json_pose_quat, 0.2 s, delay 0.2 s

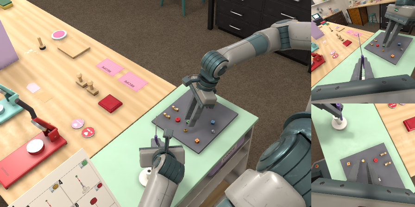R 529 -12 868, 17 29 -94, 85 -52 0, 27. L 522 173 926, 67 -47 -58, -65 -75 -13, 9. Base. Camera -4 624 1833, 52 -46 -72, -73 -68 -8
{"right": {"position": [0.529, -0.012, 0.868], "rotation": [0.085, -0.859, -0.483, -0.150], "gripper": 0.027}, "left": {"position": [0.522, 0.173, 0.926], "rotation": [0.103, 0.822, -0.336, 0.448], "gripper": 0.009}, "base": [0.000, 0.000, 0.000]}

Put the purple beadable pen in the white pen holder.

{"right": {"position": [0.531, -0.005, 0.865]}, "left": {"position": [0.510, 0.206, 0.927], "rotation": [0.123, 0.809, -0.283, 0.501], "gripper": 0.000}}
